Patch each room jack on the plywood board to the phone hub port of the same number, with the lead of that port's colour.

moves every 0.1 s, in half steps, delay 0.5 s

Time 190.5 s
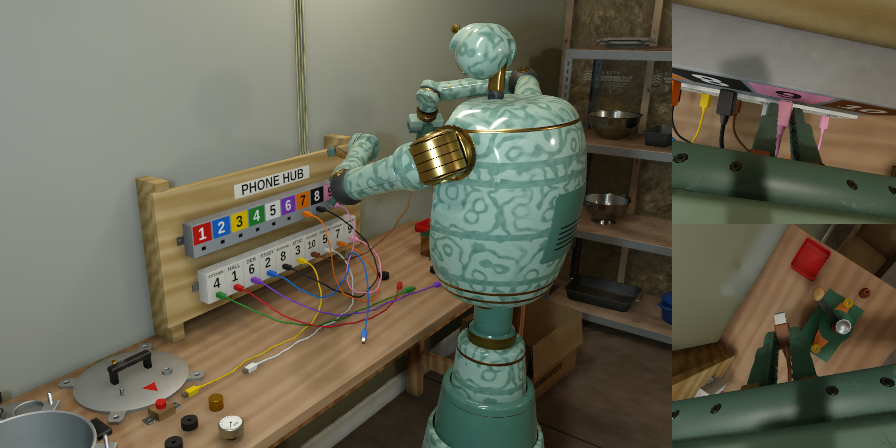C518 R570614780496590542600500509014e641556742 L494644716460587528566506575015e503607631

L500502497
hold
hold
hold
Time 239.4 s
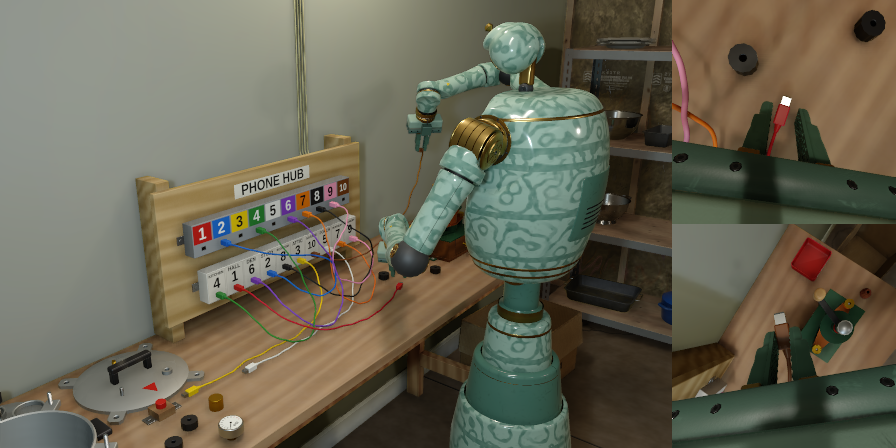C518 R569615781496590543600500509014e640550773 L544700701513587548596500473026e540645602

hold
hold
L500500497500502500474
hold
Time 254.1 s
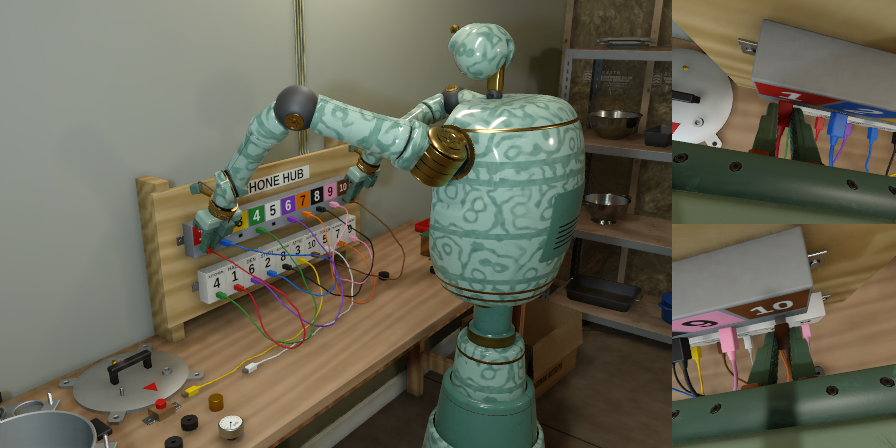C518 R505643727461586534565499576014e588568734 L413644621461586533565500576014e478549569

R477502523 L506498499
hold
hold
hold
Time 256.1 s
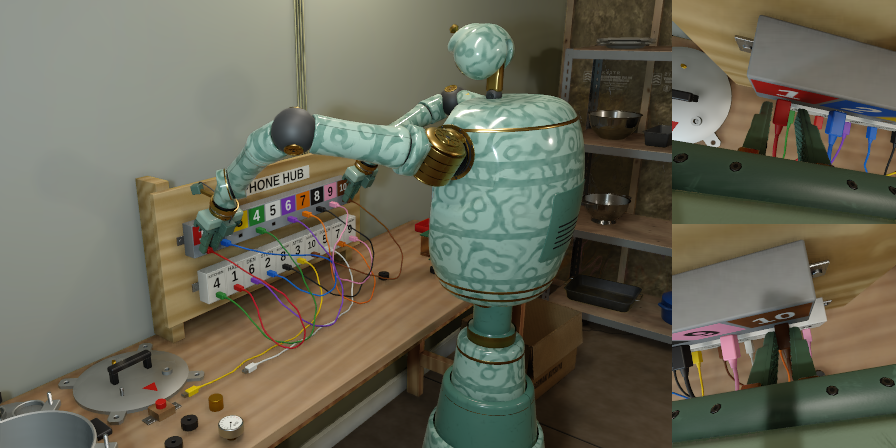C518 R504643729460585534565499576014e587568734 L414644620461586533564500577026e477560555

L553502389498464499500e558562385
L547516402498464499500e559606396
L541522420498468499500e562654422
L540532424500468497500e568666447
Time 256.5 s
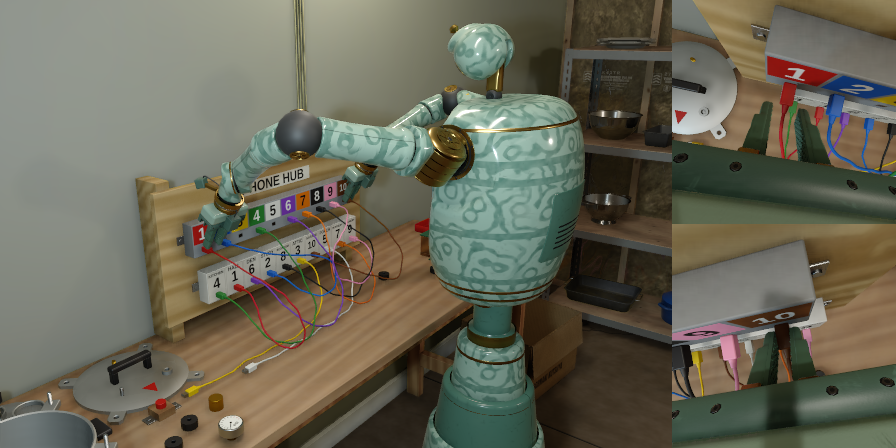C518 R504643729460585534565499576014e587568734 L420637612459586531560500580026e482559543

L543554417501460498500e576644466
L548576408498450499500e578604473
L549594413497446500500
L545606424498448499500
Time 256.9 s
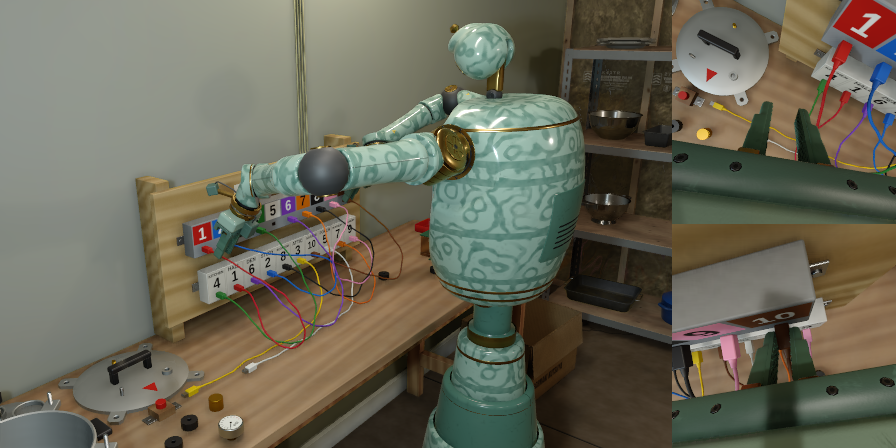C518 R504643729460585534565499576014e587568734 L429639591453586520539500592026e495581521

L542612431498450499500
L538616443500450500500
L529620467500454500500
L517620498500462500500
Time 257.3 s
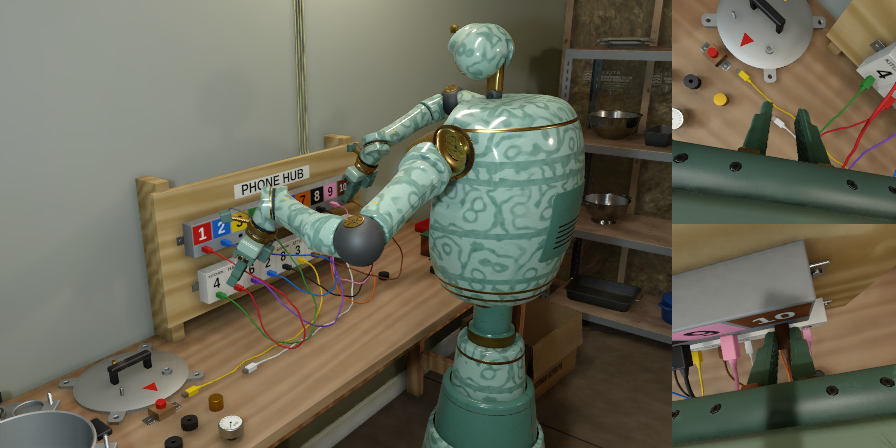C518 R504643729460585534565499576014e587568734 L438654574450586504507499600026e511606515

L502606532499472502500
L490582558499480502500
L480548573500490500500
L477520574
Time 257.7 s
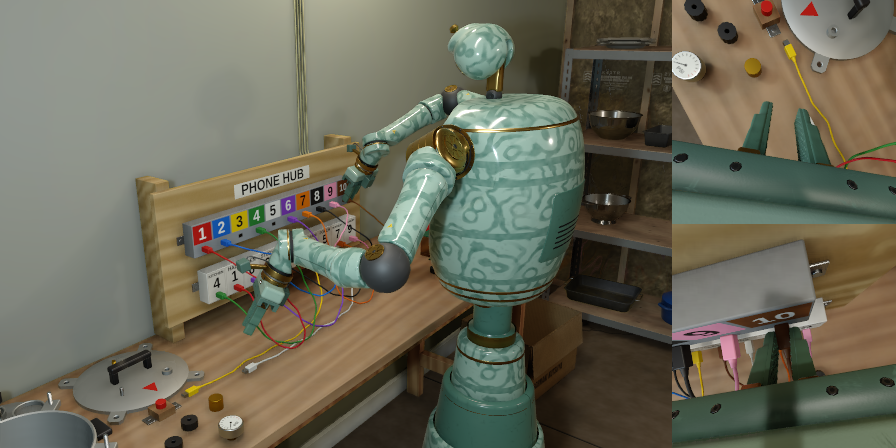C518 R504643729460585534565499576014e587568734 L446679562452587486471500596026e521619518

L481504556
L488500534
hold
L500500503
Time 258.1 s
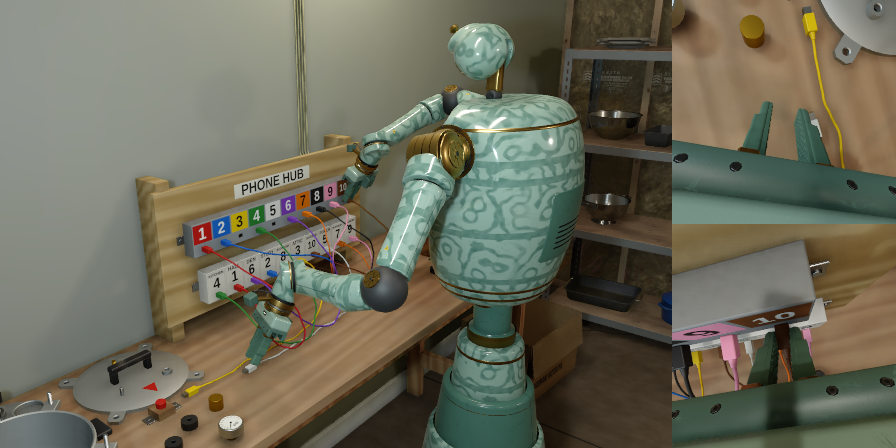C518 R504643729460585534564499576014e587568734 L444697573455586478456500590026e519635534

hold
hold
L503510502500498500510
L505522504500496500500
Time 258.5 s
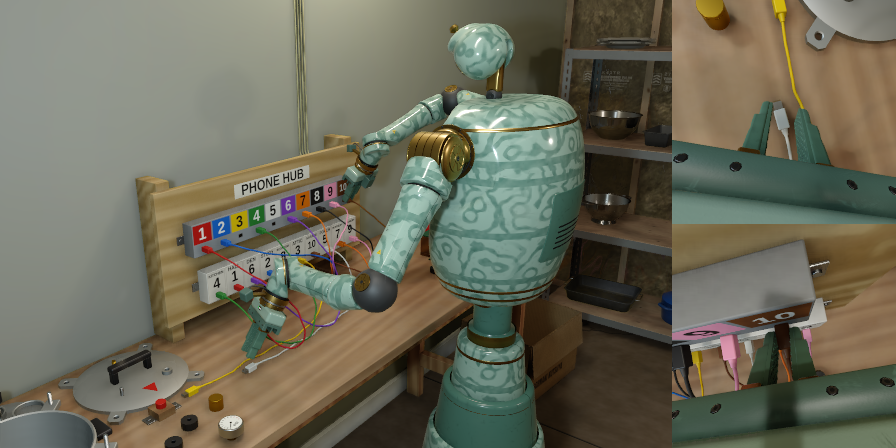C518 R504643729460585534564499576014e587568734 L441698581455587478456500590026e516639542

L506530502
L506534502
L504530501
L501522498
L501512498
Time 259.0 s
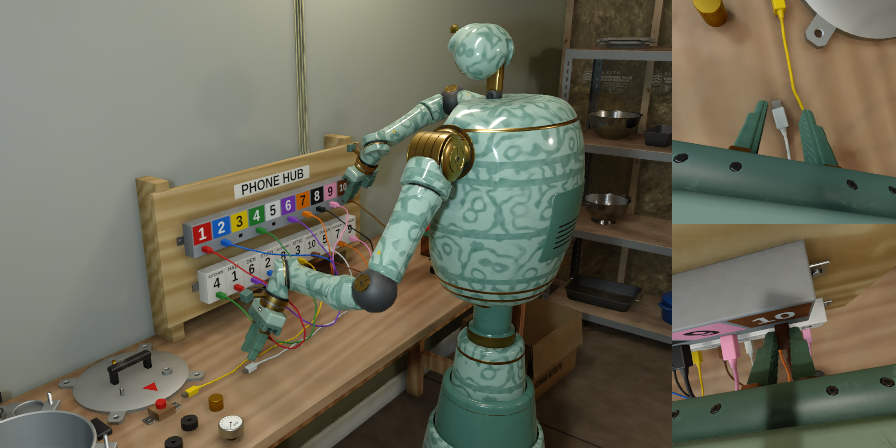C518 R504643729460585534564499576014e587568734 L441700582456587477455500589036e516639544

hold
hold
hold
hold
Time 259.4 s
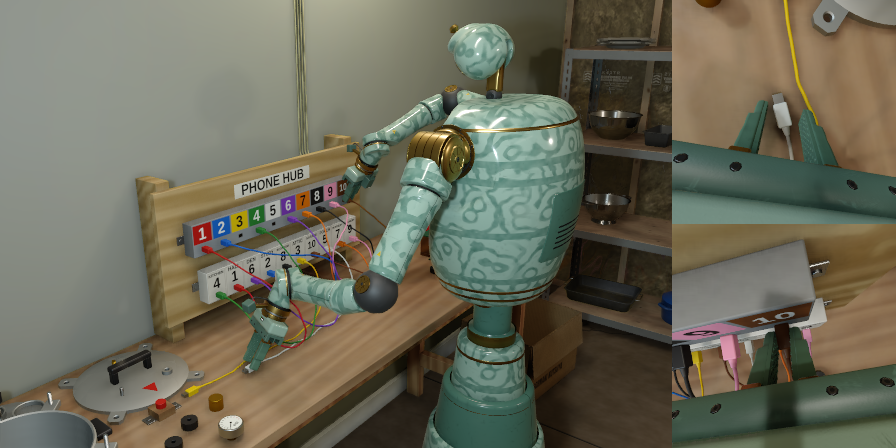C518 R504643729460585534564499576014e587568734 L442707582456587477454500589036e517641546

L500498500500500500464
hold
hold
hold
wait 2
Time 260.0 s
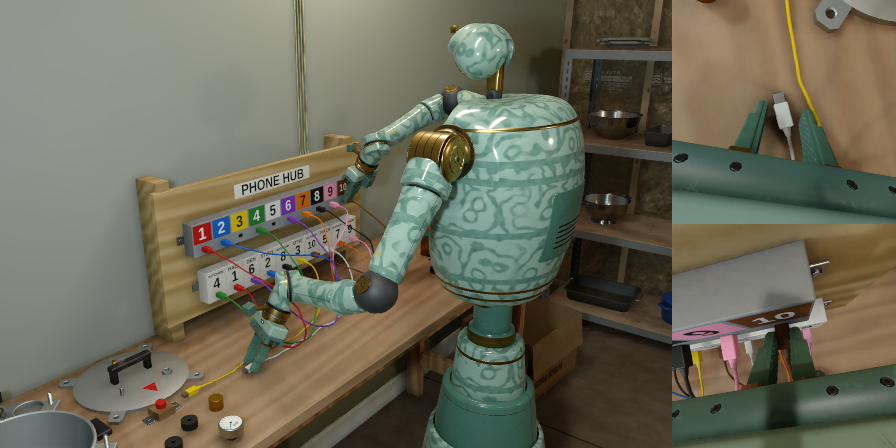C518 R504643729460585534564499577014e587568734 L442707582456587477455500589036e517641546

hold
hold
hold
R501498498500500500500
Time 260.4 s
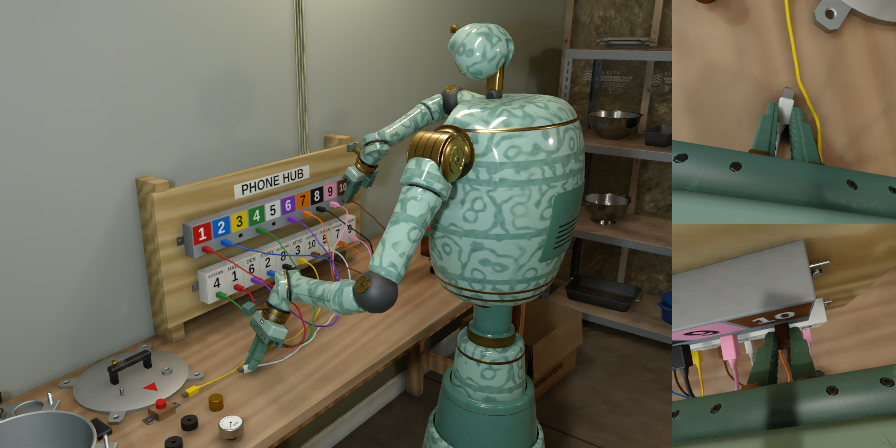C518 R504643729460585534564499577014e587568734 L442707582456587477455500589014e517641546

hold
hold
hold
R501498498500500500512 L507490491
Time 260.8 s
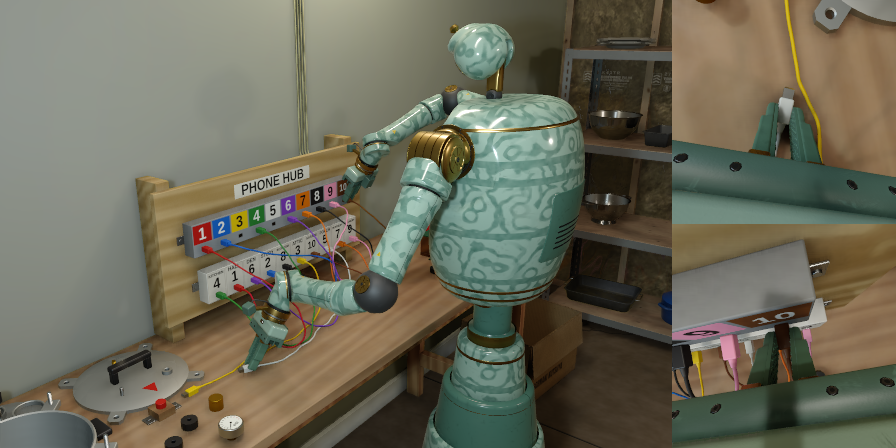C518 R504643729460585534564499577014e587568734 L442707582456587477455500589014e517641546

L517480482
R508490493 L538470471500504500500
R517480488 L564464464501506498500
R535462479500502497500 L598472463503508492500
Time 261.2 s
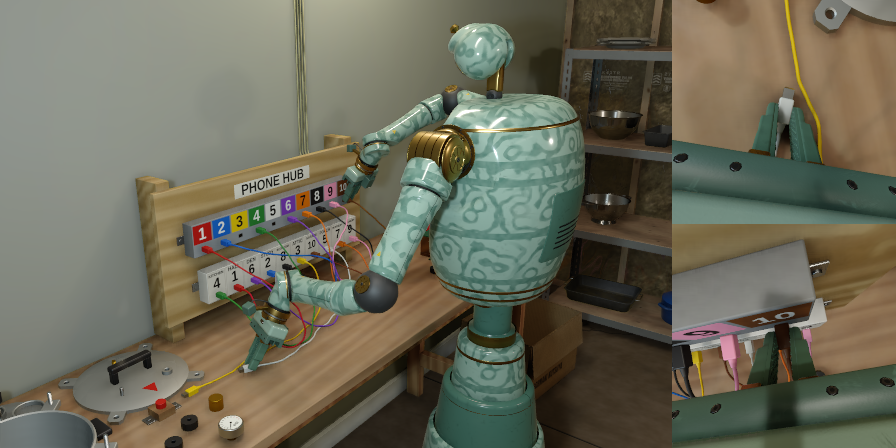C518 R504643729460585534564499576014e587568734 L442707582456587477455500589014e517641546

R554450471498504496500 L623482468503510490500e564466420
R581452465495510496500 L633482481504514488500e563460427
R607462465492518494500 L628470500506518487500e555460441
R621464473492522491500 L601448537504528485500e525474466
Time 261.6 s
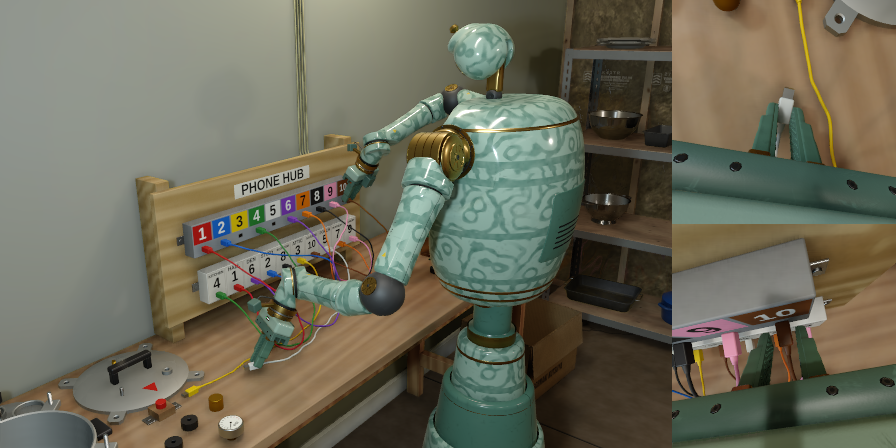C518 R505641727460585534564499577026e588566735 L450702577455587479457500590014e523638536

R623462483492524491500 L570426569502536484500e489492494
R605462499491522493500 L543416590501538483500e461512523
R584462510492518494500 L527410601501538483500e443526546
R557470512495512493500 L519410605500540487500e426532567
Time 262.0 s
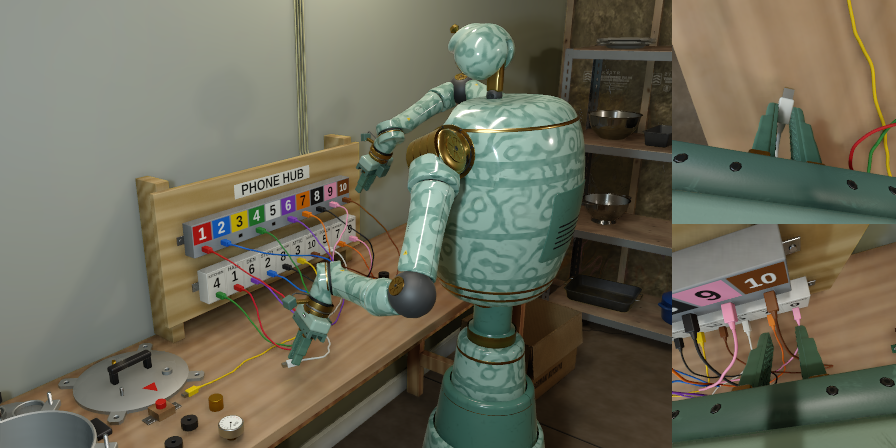C518 R522632720465587534570500572026e597557738 L476696573460591487467499594014e536630521

R534482512497508495500 L511412606500540490500e415528581
R515490507 L497414607501540496500e401516592
L484414610502540501500e377480594
R500500500 L471418610501538506500e369452590
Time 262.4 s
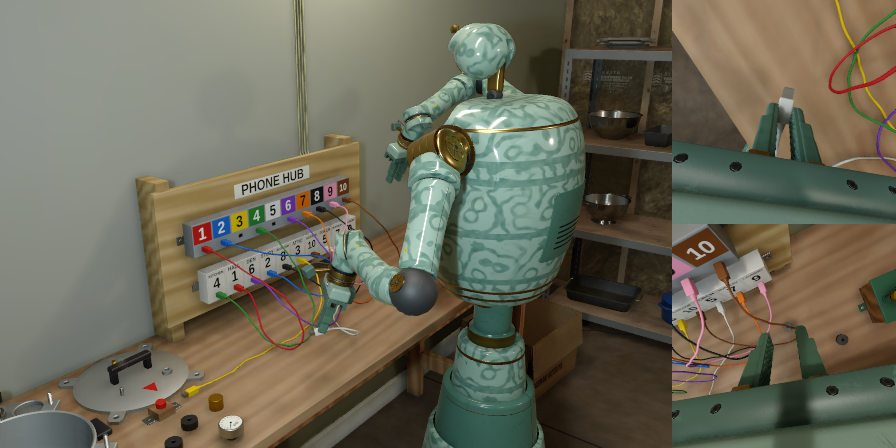C518 R544623719473590534580501561026e614551741 L487679591469595497493500600014e530632525

L460422608503536510500e391444589
L453424611506536512500e422460589
L449428613509538515500e449474590
L442442618512536517500
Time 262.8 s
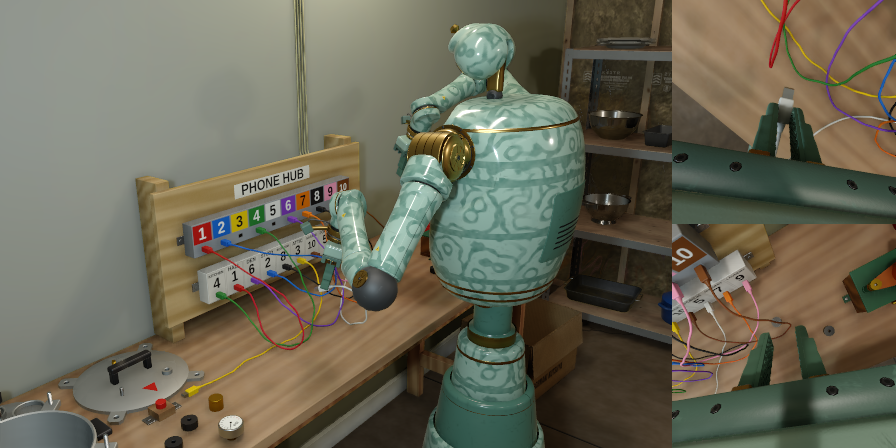C518 R548621721477591533582500558026e618550741 L487661613472596506522500598014e508634542

L437460618513532518500
L438486607513526518500
L443504588513518516500
L455508559510510510500
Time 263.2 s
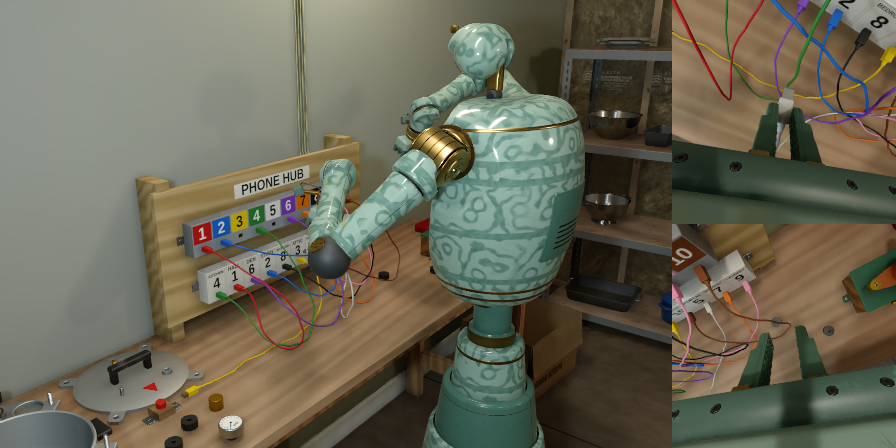C518 R548621721477591533582500558026e618550741 L477646636467593517547501588014e490625561

L470502535
L485500516
hold
hold
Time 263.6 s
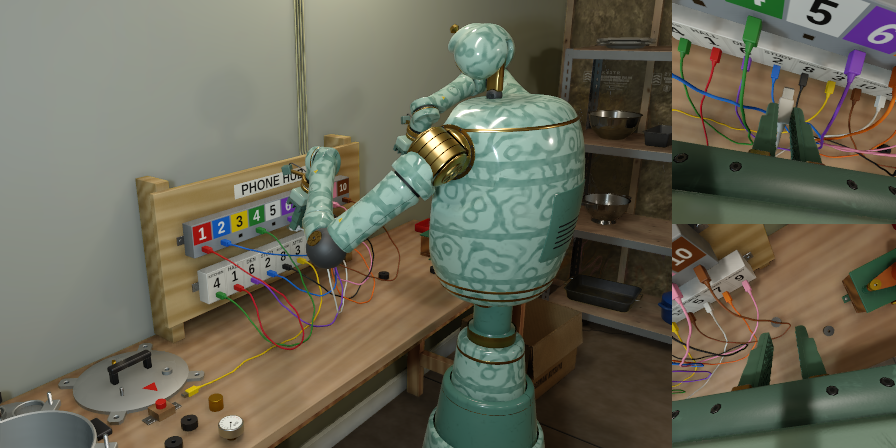C518 R548621721477591533582500558026e618550741 L465642658462587531563500578014e492629578

hold
L495500503
L487500507
L484500510
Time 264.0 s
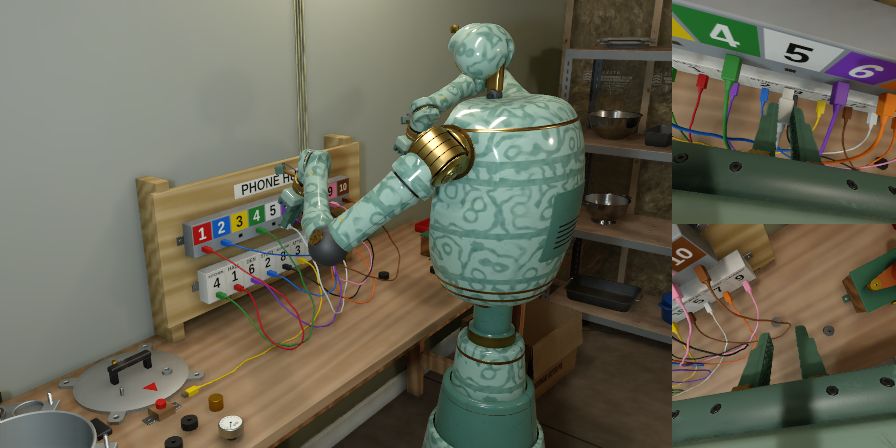C518 R548621721477591533582500558026e618550741 L460643663460586533564500577014e492628581

L484500510502502501500
L488502508
L489502507
L491502508
L491500508
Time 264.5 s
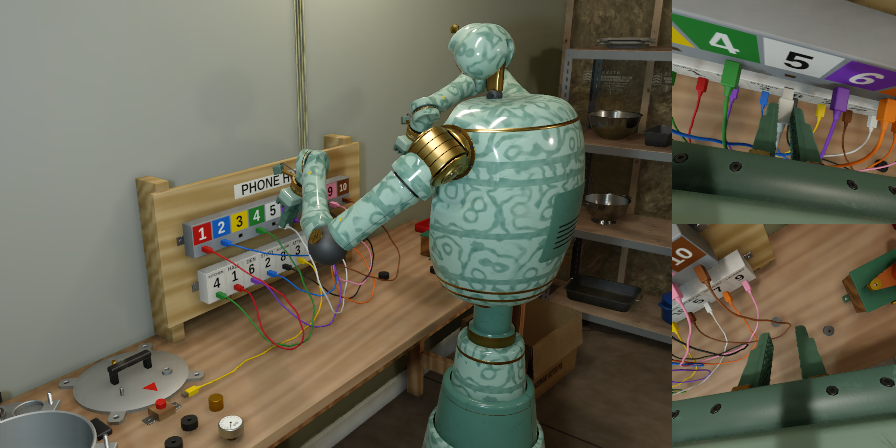C518 R548621721477591533582500558026e618550741 L458643664460586533564500577014e491628582

L490498510
L486498512
L484500513
L482500513
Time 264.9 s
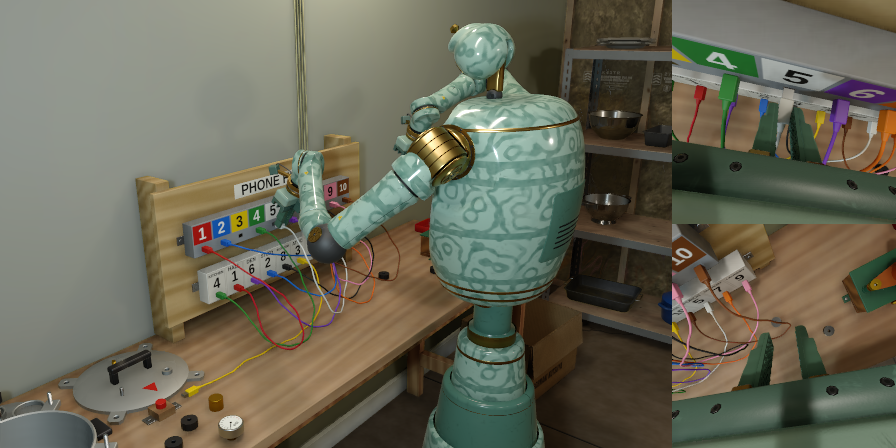C518 R548621721477591533582500558026e618550741 L456644666460585534564499576014e491627583

L479500517
L478500518
hold
hold
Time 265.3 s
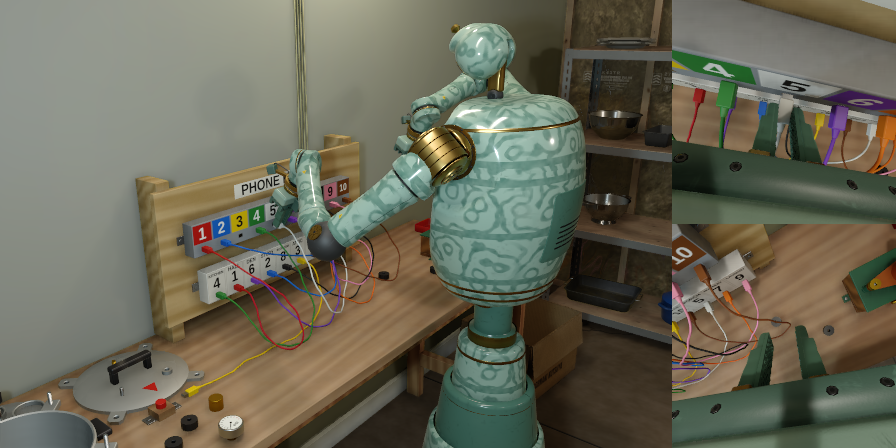C518 R549621720476591534582500558026e618550741 L455644667461586533565499576014e491627585

hold
L491500505
L501500498
L502500497
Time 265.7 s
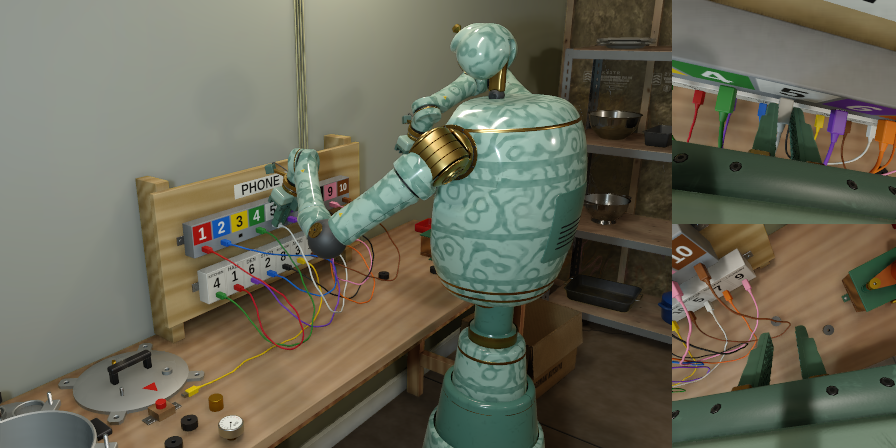C518 R549621720476591534582500558026e618550741 L454644668462586533564500576014e490626586

hold
hold
hold
hold
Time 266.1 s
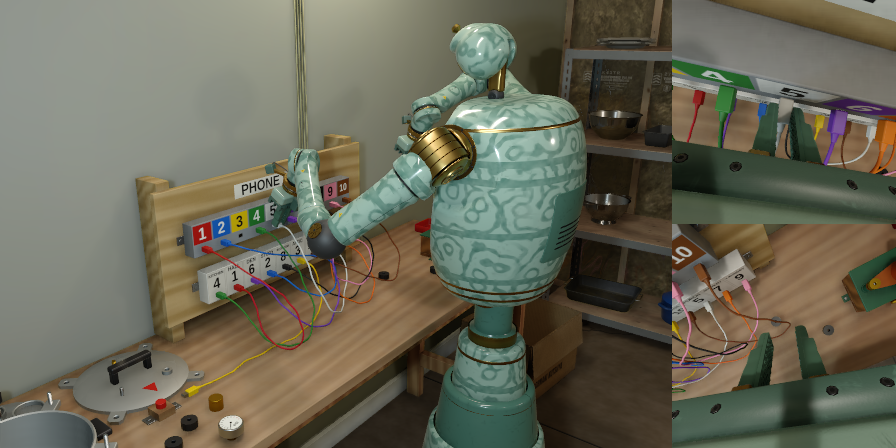C518 R548621721477591533582500558026e618550741 L454644668461586533564500577014e490626585

hold
L502498497500500500512
hold
hold
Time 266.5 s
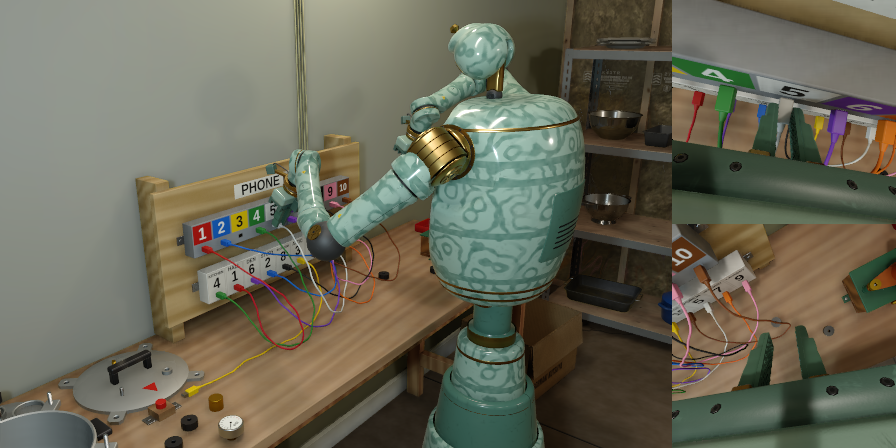C518 R548621721477591533582500558026e618550741 L454644668460585534564499577014e491627585

L500500500
L502498501
L507490495
L514478486
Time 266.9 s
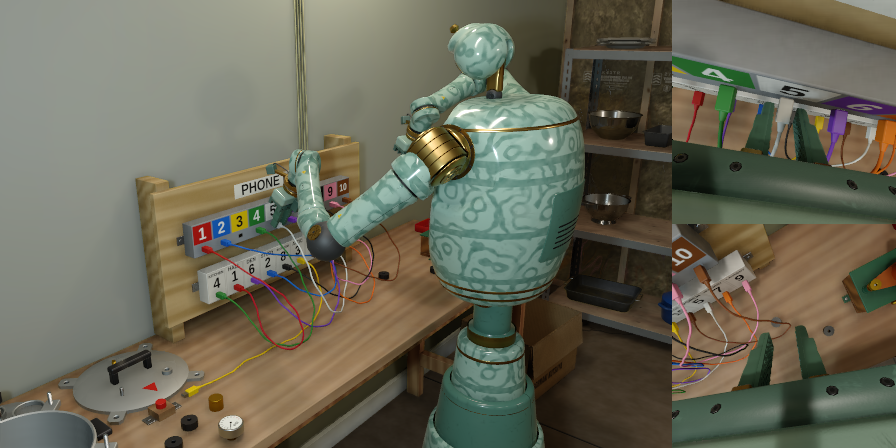C518 R548621721477591533582500558026e618550741 L454644667460585534564499577026e491627584

L523462465500496500500
L525454440500490500500
L511470406501478498500
L493490380500468497500
L486502364498464499500e503490393
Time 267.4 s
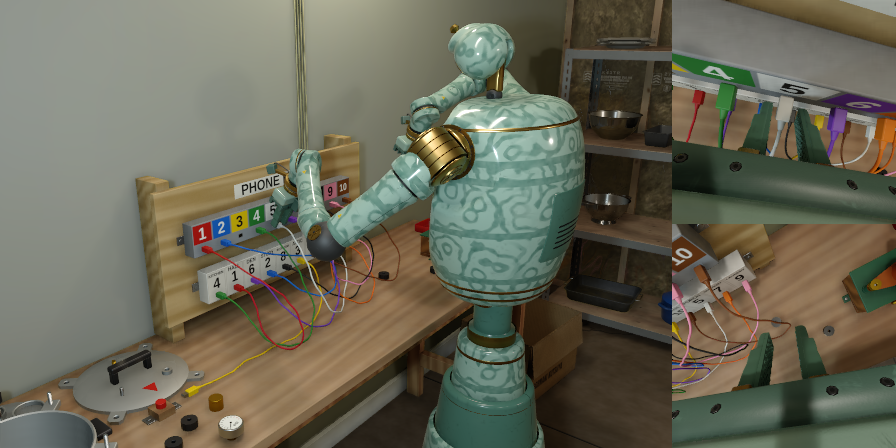C518 R548621721477591533582500558026e618550741 L455642667460585534564499577026e490627584

L483506361498462499500e510482388
L482508363498462499500e515472384
L477510364498460499500e523464385
L471520367498460499500e532462392
